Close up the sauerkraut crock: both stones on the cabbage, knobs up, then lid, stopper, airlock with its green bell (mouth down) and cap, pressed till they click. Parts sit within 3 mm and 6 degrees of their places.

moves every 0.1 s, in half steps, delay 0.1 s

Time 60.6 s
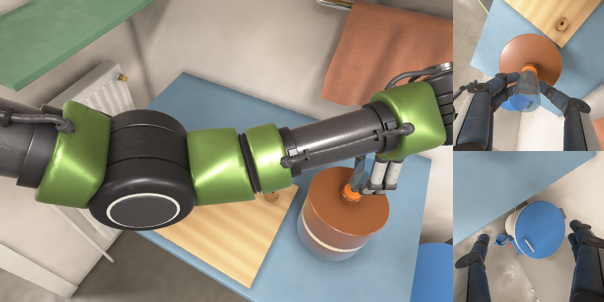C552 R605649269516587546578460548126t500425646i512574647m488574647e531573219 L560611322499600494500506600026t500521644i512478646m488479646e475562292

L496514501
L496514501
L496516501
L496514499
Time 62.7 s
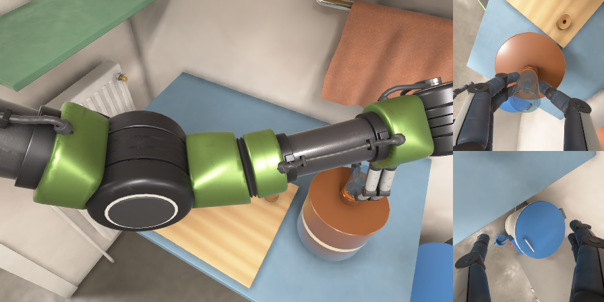C552 R604649269516587546578460548126t500425646i512574647m488574647e531573219 L560616322499600494500506600026t500521643i512478646m488479646e475562292

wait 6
Lt500471487i500525490m500524490
Lt500486495i500512496m500512496
L496500499t500501500i500500501m500500501
L496502499t500501500i500498500m500498500
Lt500502500i500497500m500497500
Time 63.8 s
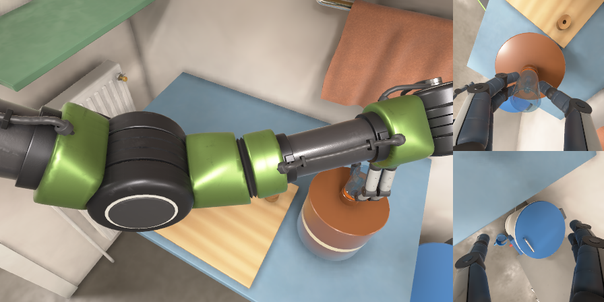C552 R604649269516587546578460548126t500425646i512574647m488574647e531573219 L560616322499600494500506600030t500524644i512477647m488478646e475563292

Lt500502500i500496500m500496500
Lt500508501i500491500m500491500
Lt500511501
Lt500507501m500494500
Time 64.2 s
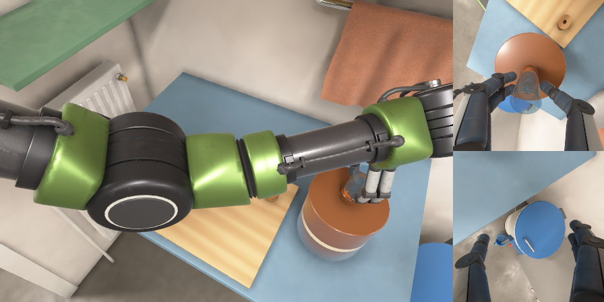C552 R605649269516587546578460548126t500425646i512574647m488574647e531573219 L560616322499600494500506600044t500531644i512469647m488470646e475563292

hold
Lt500500501
L496478501
L496448501
L486418504
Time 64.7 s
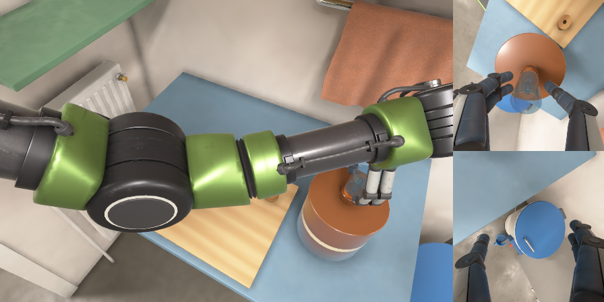C552 R604649269516587546578460548126t500425646i512574647m488574647e531573219 L560615322499600494500506600049t500534646i512467646m488468646e475563292

L468400511t500499500i500501500
L436412523t500491500i500509500m500509500
L401440539t500495499i500503500m500503500
L373474552t500484496i500512498m500512498
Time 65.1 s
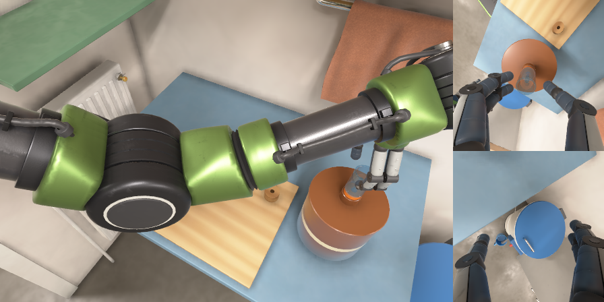C552 R605649269516587546578460548126t500425646i512574647m488574647e531573219 L556603323500600494501506600045t500532646i512469646m488469646e473564292

L358498558t500495500i500505500m500504500
L352514560m500504500
L352524560t500493499i500506499m500506499
L354530559t500480492i500515495m500515495
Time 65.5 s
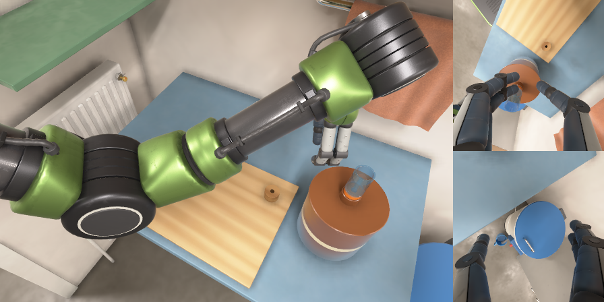C552 R604649269516587546578460548126t500425646i512574647m488574647e531573219 L534601333500600494500506600028t500522645i512477646m488477646e455579295

L356536559t500503501i500499501m500499501
L358540558502500501500t500510503
L360546556
L362550555
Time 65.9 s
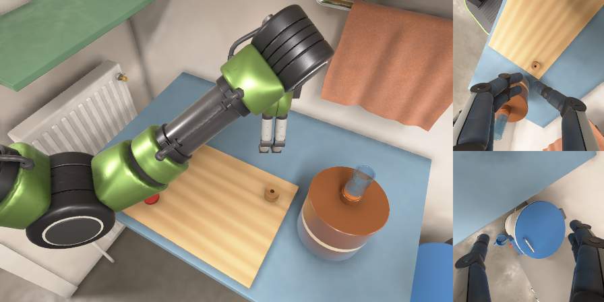C552 R604649269516587546578460548126t500425646i512574647m488574647e531573219 L512606342500600494500506600024t500521645i512479646m488480646e438587295

L362554555i500499500
L364558557
L366562556502500499500
L367564554
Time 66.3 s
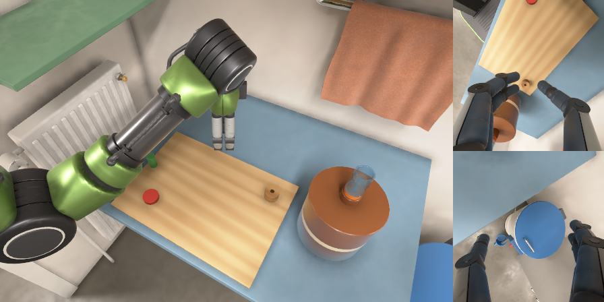C552 R604649269516587546578460548126t500425646i512574647m488574647e531573219 L491615351499600495500505600029t500524645i512478647m488478647e422593292

L369568553
L371572553
L373578552
L377582551
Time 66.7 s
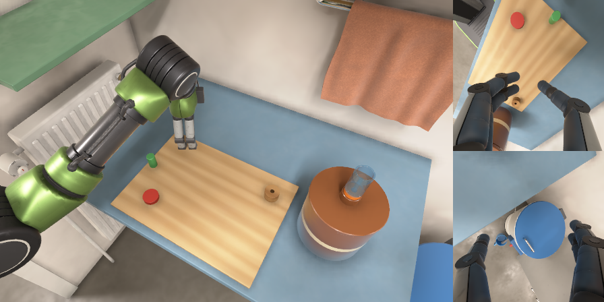C552 R604649269516587546578460548126t500425646i512574647m488574647e531573219 L471626360500600495501505600029t500524645i512478647m488478647e411595286

L378586549
L386584547
L397582542
L416572535
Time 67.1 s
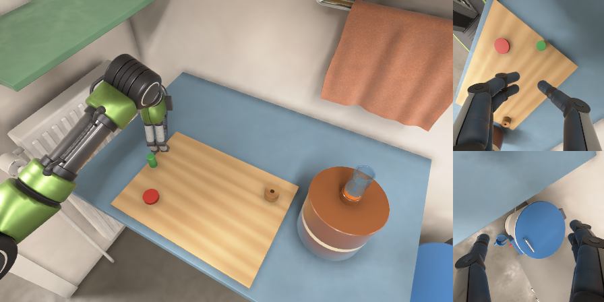C552 R604649269516587546578460548126t500425646i512574647m488574647e531573219 L452639368500600495501505600029t500524645i512478647m488478647e405595281

L436562525
L459544515
hold
hold
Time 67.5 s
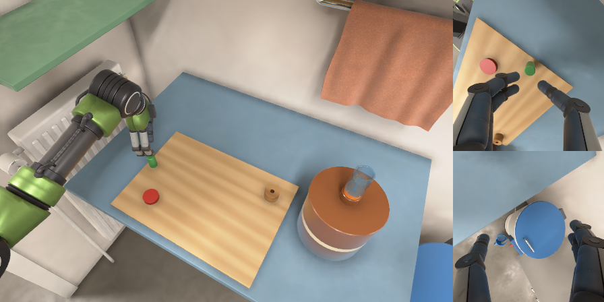C552 R604649269516587546578460548126t500425646i512574647m488574647e531573219 L443649372500600495500505600029t500524645i512478647m488478647e404595279

L496502501502500499500
hold
hold
hold
L498512499502498499500
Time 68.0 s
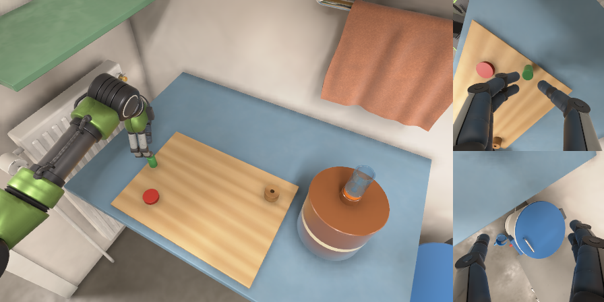C552 R604649269516587546578460548126t500425646i512574647m488574647e531573219 L442649372500600496501504600029t500524645i512478647m488478647e404595279

L497528497
L497542497
L499546498
L499542498
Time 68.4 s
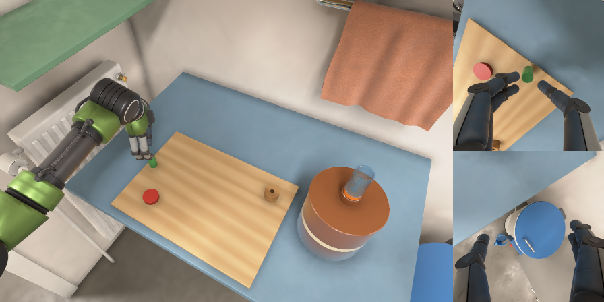C552 R604649269516587546578460548126t500425646i512574647m488574647e531573219 L442654372500600496500504600029t500524645i512478647m488478647e404595279

L499532498t500496500i500505500m500504500
L498522499t500495500m500505500
L498512499i500505500m500505500
L498506501t500495500i500505500m500505500
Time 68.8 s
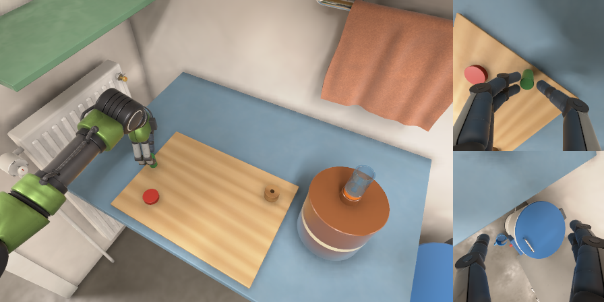C552 R604649269516587546578460548126t500425646i512574647m488574647e531573219 L442659372500600496500504600022t500520645i512481647m488481647e404595279

Lt500495500i500505500m500505500
Lt500495500i500505500m500502500
Lt500499499i500502499m500502499
Lt500496498i500504498m500505498
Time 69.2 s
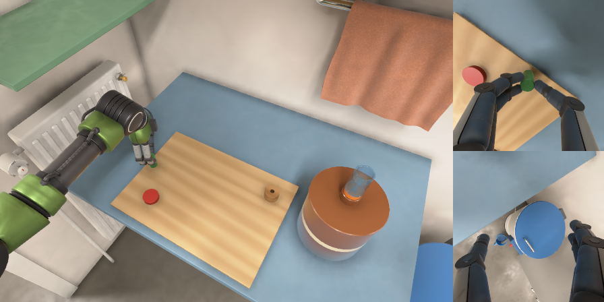C552 R604649269516587546578460548126t500425646i512574647m488574647e531573219 L442659372500600497500503600016t500517646i512484647m488483647e404595279

Lt500493497i500506497m500507497
Lt500491497i500506498
Li500506498m500507498
hold
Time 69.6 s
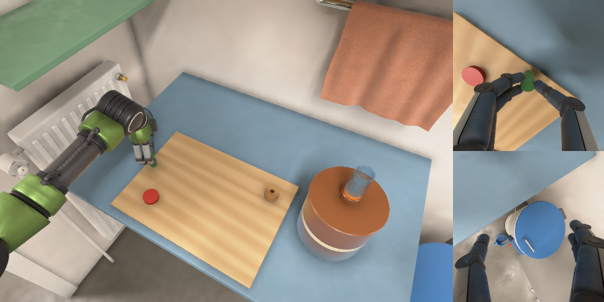C552 R604649269516587546578460548126t500425646i512574647m488574647e531573219 L442660372500600497500503600015t500517645i512485646m488484646e404595279

hold
L511472493500502500500
L523444486
L546414477500504500500
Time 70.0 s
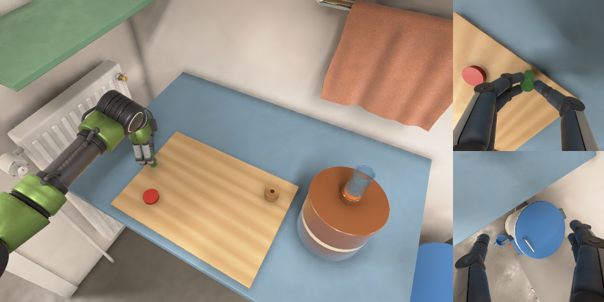C552 R604649269516587546578460548126t500425646i512574647m488574647e531573219 L443658372500600497500503600015t500516645i512485646m488484647e404595279

L562396469500506500500
L579388462500508500500
L588386458500510500500
L593388454500510500500
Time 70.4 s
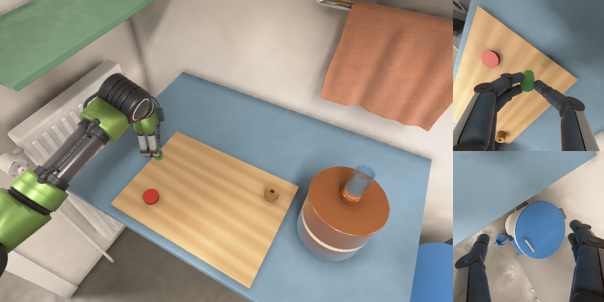C552 R604649269516587546578460548126t500425646i512574647m488574647e531573219 L453642367500600497503503600014t500516645i512485646m488484647e405595280

L597392453500510500500
L603398452498510501500
L607402451498512501500
L611406450498512499500
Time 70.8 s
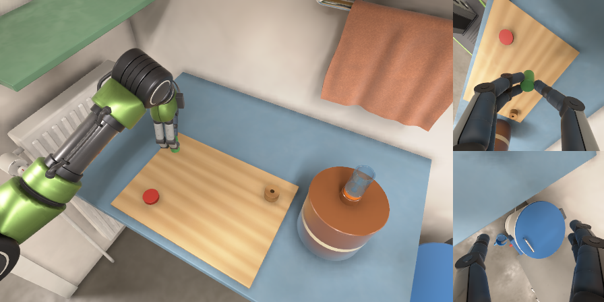C552 R604649269516587546578460548126t500425646i512574647m488574647e531573219 L468626360499600498509502600014t500516645i512485646m488484647e411595286

L612410447498512499500
L616416446498512499500
L618420446498512501500
L622426445500512500500
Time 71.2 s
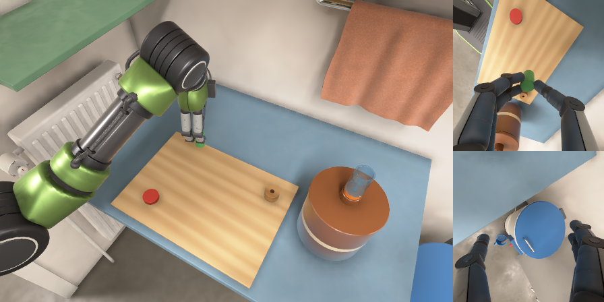C552 R604649269516587546578460548126t500425646i512574647m488574647e531573219 L486612352499600497515503599014t500516645i512485646m488484647e422593292

L624430444499512498500
L625436442499512498500
L627440441499512498500
L629446441500512500500
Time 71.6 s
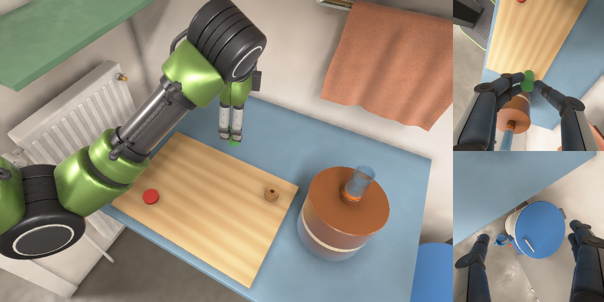C552 R604649269516587546578460548126t500425646i512574647m488574647e531573219 L506601344499600497522503598014t500516645i512485646m488484647e438588295

L631452440500512500500
L633460440498512501500
L635468439499510498500
L635476441499510498500
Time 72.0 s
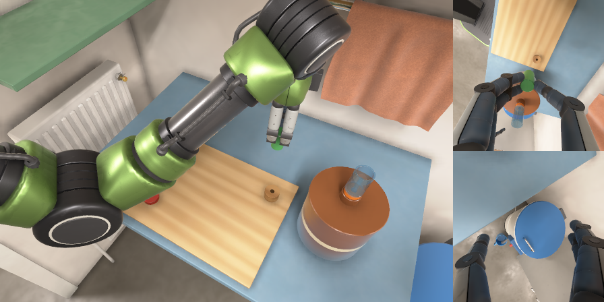C552 R604649269516587546578460548126t500425646i512574647m488574647e531573219 L527594335498600497528503596014t500516645i512485646m488484647e454580295

L635482441499510498500
L626490444499508498500
L613500449499506498500
L589508460499504498500
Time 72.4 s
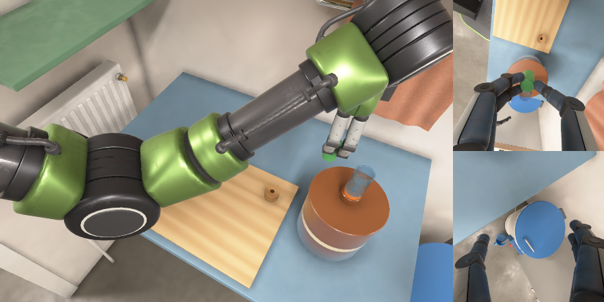C552 R605649269516587546578460548126t500425646i512574647m488574647e531573219 L549592326498600497533503595014t500516645i512485646m488484647e468569293

L565514470499504498500
L537512484
L516506492
hold
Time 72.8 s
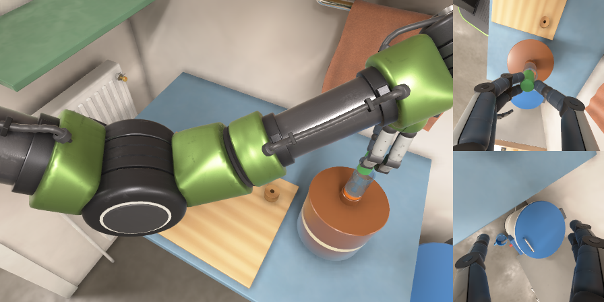C552 R605649269516587546578460548126t500425646i512574647m488574647e531573219 L559594321498600497534503594014t500516645i512485646m488484647e473564291

hold
hold
hold
hold
hold
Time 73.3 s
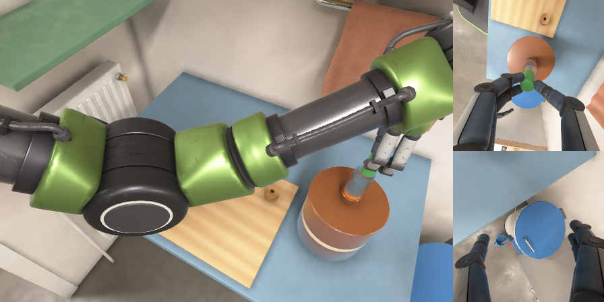C552 R605649269516587546578460548126t500425646i512574647m488574647e531573219 L560594321498600497535503594014t500516645i512485646m488484647e473564291

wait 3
L495510505498500499500
L494522508497500497500
L494534510495500495500
L494538508
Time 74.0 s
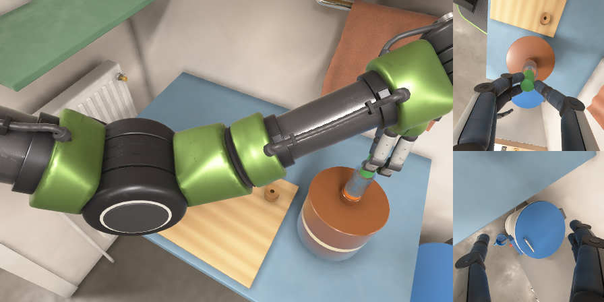C552 R605649269516587546578460548126t500425646i512574647m488574647e531573219 L560597321499600496535504594014t500516645i512485646m488484647e472565292

L495536505
L497530503
L496520501
L496512499
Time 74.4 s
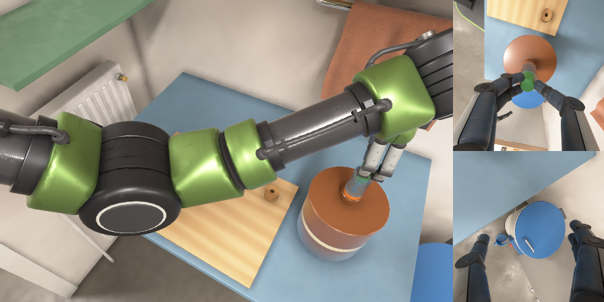C552 R604649269516587546578460548126t500425646i512574647m488574647e531573219 L560602322500600495535505594014t500516645i512485646m488484647e471567292

hold
Lt500494498i500505498m500505498
Lt500498499i500502499m500502499
Lt500501500i500499500m500499500
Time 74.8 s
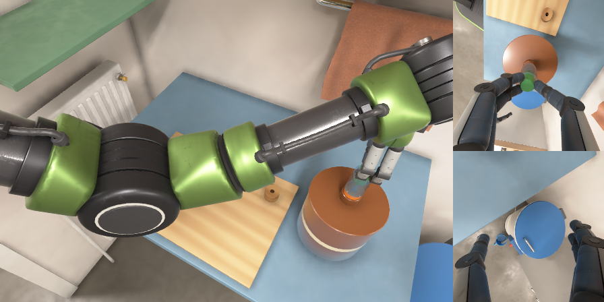C552 R604649269516587546578460548126t500425646i512574647m488574647e531573219 L559603322500600495535505594015t500517645i512485646m488484647e470567292

Lt500502500i500498500m500498500
Lt500503500i500497500m500497500
Lt500504500i500496500m500496500
Lt500505500i500494500m500494500
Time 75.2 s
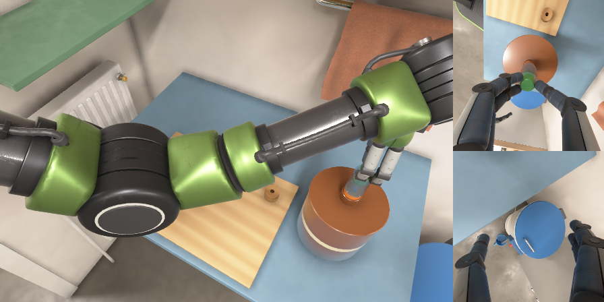C552 R605649269516587546578460548126t500425646i512574647m488574647e531573219 L559603322500600495535505594022t500520645i512482647m488481647e470567292

Lt500504500i500495500
hold
Li500498500m500499500
Lt500501500
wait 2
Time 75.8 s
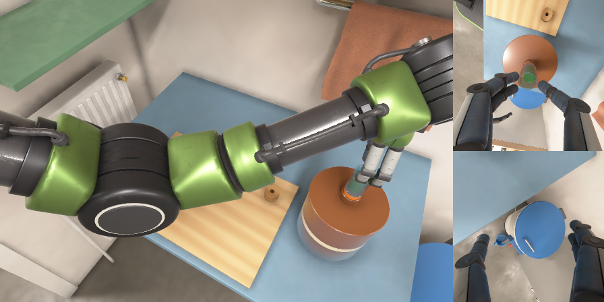C552 R605649269516587546578460548126t500425646i512574647m488574647e531573219 L559603322500600495535505594031t500525645i512477647m488476647e470567292

L493494489510500497500t500508500i500492500m500492500
L488492478521500492500t500515500i500485500m500486500
L485494469532498489500t500513500i500487500m500487500
L482498463538498488500
L482504463542498487500
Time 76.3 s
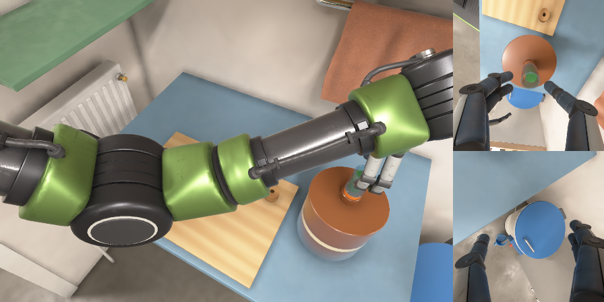C552 R605649269516587546578460548126t500425646i512574647m488574647e531573219 L558602319504600506534493594057t500538645i512464647m488464647e466572287

L483510465540500487500
L485516473534500489500
L489520480527500493500
L493516487517500495500
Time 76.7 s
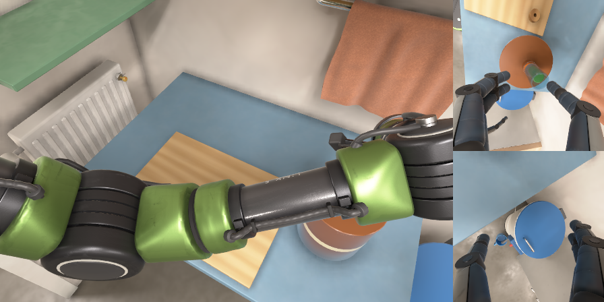C552 R604649269516587546578460548126t500425646i512574647m488574647e531573219 L556604315510596526533472590060t500539645i512462647m488462647e460577281

L494512493
L495512497
L496518499
L496522501
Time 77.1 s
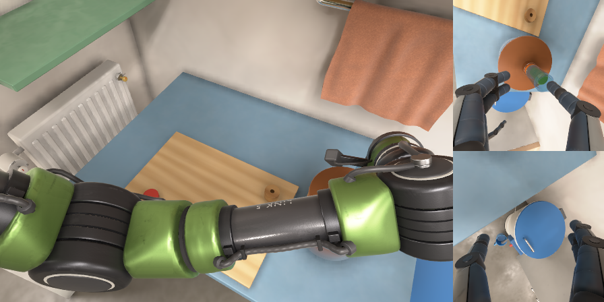C552 R605649269516587546578460548126t500425646i512574647m488574647e531573219 L556607313511594531532467589060t500539645i512462647m488462647e459578280

L496522501
L496518501
L496512501
hold
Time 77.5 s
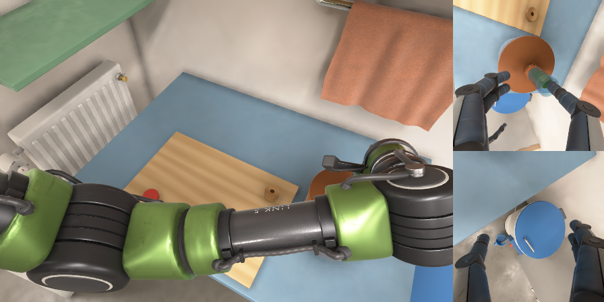C552 R604649269516587546578460548126t500425646i512574647m488574647e531573219 L556610314511594531532467589060t500539645i512462647m488462647e458578280

hold
L498500499
L497500497
L498500494
L498500494
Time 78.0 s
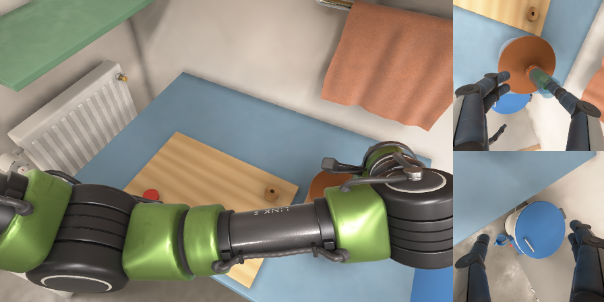C552 R604649269516587546578460548126t500425646i512574647m488574647e531573219 L556611313511594531532467589060t500540645i512462647m488462647e458578280

hold
L497500497
hold
Lt500499500
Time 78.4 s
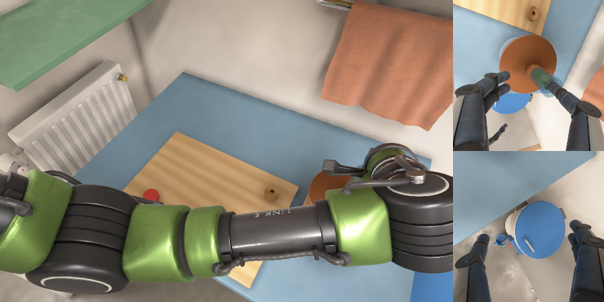C552 R604649269516587546578460548126t500425646i512574647m488574647e531573219 L556611313512594532532466589061t500540645i512462647m488462647e458578279

L496494499
L496486501t500498501
L496472501
L498460501t500499500
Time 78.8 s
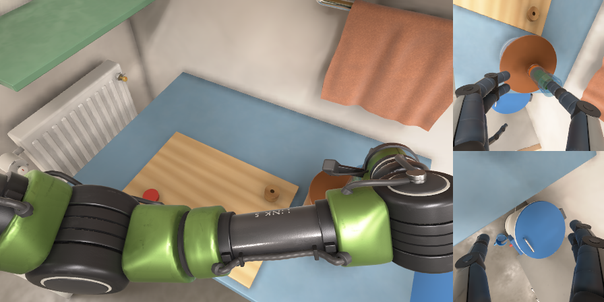C552 R605649269516587546578460548126t500425646i512574647m488574647e531573219 L556610312511594531532467589060t500539646i512462647m488462647e458578279

L498464501
hold
Lt500501500
hold
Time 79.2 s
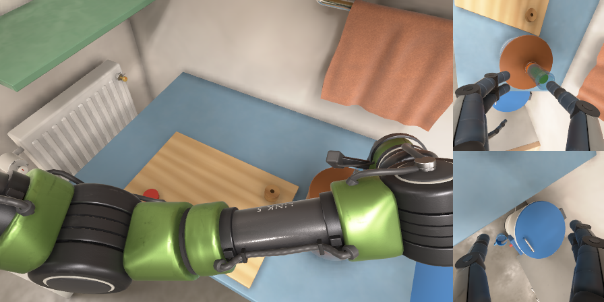C552 R604649269516587546578460548126t500425646i512574647m488574647e531573219 L556605312511594531532467589059t500539646i512462647m488462647e459577279

hold
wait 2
L473486507498498501500
L448474516498494501500t500496500i500504500m500504500
L414472527494490502500t500495500i500505500m500505500
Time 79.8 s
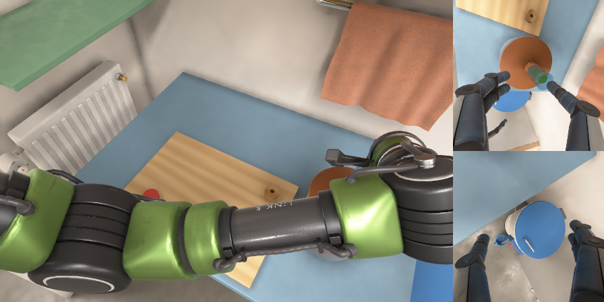C552 R605649269516587546578460548126t500425646i512574647m488574647e531573219 L554603313511594531531467589059t500539646i512463647m488463647e458578280

L387478534494486502500t500495500i500505500m500505500
L370492539492482502500t500492498i500506499m500506499
L362504541490480503500t500499500i500501500m500501500
L358518542488478503500t500501500m500501500
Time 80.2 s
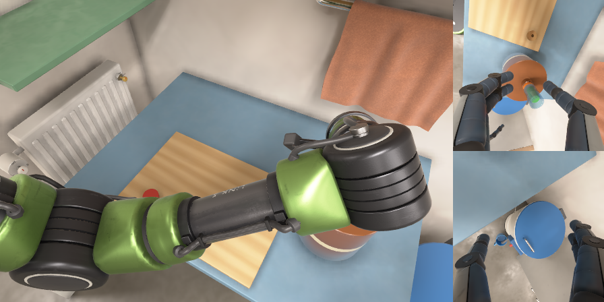C552 R604649269516587546578460548126t500425646i512574647m488574647e531573219 L536601319508596528524471593046t500531645i512469646m488469646e447585282

L360528541488478503500t500502500i500499500m500499500
L362536541488476503500
L364544540488476503500
L365550538488474503500
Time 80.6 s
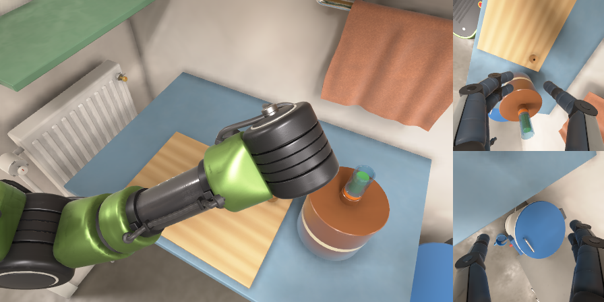C552 R604649269516587546578460548126t500425646i512574647m488574647e531573219 L514607325504597522513477597048t500533645i512468646m488468646e431591284

L367556537488474503500
L369562537486472504500
L371568536486472502500
L375572535487474499500
